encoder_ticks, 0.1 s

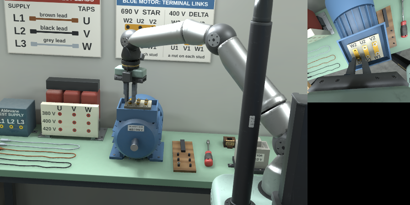R joints -49 42 10 63 -7 75 -107, 411 518 243, 0 0 -100, -25 -97 0, 17. Torso joints 514. Camera -1182 352 800, 94 5 -34, 6 -100 4
1489,2524,2161,2770,1969,2905,831,17,514

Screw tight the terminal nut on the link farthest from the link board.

1519,2528,2217,2773,1929,2906,604,17,514
